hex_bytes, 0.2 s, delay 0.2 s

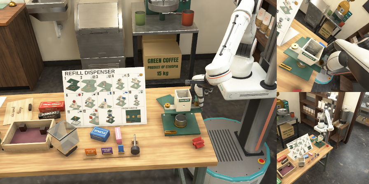R 262 786 941, -1 100 -1, -5 1 100, 0, tips 5 52 177, 37 80 178, 9 63 107, -13 58 96, -30 56 85. Base. Camera 940, -2 61 80, 100 3 0

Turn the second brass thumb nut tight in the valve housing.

800800800800800800FFF8357ED7F27DB8137F7800800800800800800800800800800800800
